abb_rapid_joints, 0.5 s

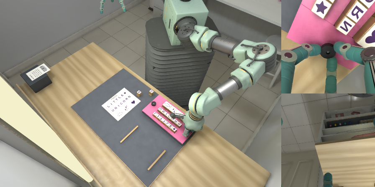R joints 110 36 -78 106 -119 138 114, 423 -158 236, 0 0 -100, 0 100 0, 142, tips 0 -82 147, 71 41 147, -71 41 147. L joints 55 128 -77 110 -97 81 -120, 120 634 52, 0 0 -100, 21 -98 0, 21, tips 0 19 147, 13 -14 147, -18 -3 146. Torso joints 258. Base. Camera 383 967 882, -6 -57 -82, -99 13 -1
T_ROB_R: MoveAbsJ [110.2,35.8,-77.5,106.5,-118.6,137.6,114.1], vmax, fine, tool0;
T_ROB_R: g_MoveTo 142.1;
T_ROB_R: Set_thumb [0.0,-81.8,146.7];
T_ROB_R: Set_index [70.7,40.8,146.7];
T_ROB_R: Set_middle [-70.7,40.8,146.7];
T_ROB_L: MoveAbsJ [54.7,128.0,-77.4,109.7,-97.4,80.7,-119.6], vmax, fine, tool0;
T_ROB_L: g_MoveTo 21.4;
T_ROB_L: Set_thumb [0.0,18.7,146.6];
T_ROB_L: Set_index [12.8,-14.0,146.7];
T_ROB_L: Set_middle [-18.2,-2.8,145.7];
Set_torso [258.5];
Set_base [0.0,0.0,0.0];

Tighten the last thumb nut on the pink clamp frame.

T_ROB_R: MoveAbsJ [110.1,35.8,-77.5,106.6,-118.6,137.6,114.1], vmax, fine, tool0;
T_ROB_L: MoveAbsJ [51.3,131.0,-69.5,108.7,-94.8,86.7,-119.0], vmax, fine, tool0;
T_ROB_L: g_MoveTo 49.5;
T_ROB_L: Set_thumb [0.0,36.2,146.2];
T_ROB_L: Set_index [30.2,-20.0,146.3];
T_ROB_L: Set_middle [-31.6,-16.1,145.9];
Set_base [-0.1,0.0,0.0];
